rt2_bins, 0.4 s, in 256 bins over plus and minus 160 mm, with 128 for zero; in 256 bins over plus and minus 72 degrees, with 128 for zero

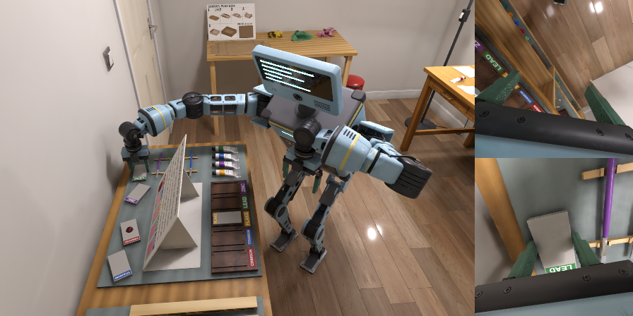R 631 -544 28, 0 0 -100, -75 66 0, 58. L 408 144 214, 0 0 -100, 0 100 0, 110. Base. Camera 1152 521 972, -58 -52 -63, -66 75 -1

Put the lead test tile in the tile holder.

0 128 128 139 128 128 128 133 128 128 128 128 128 128 0 128 128 128
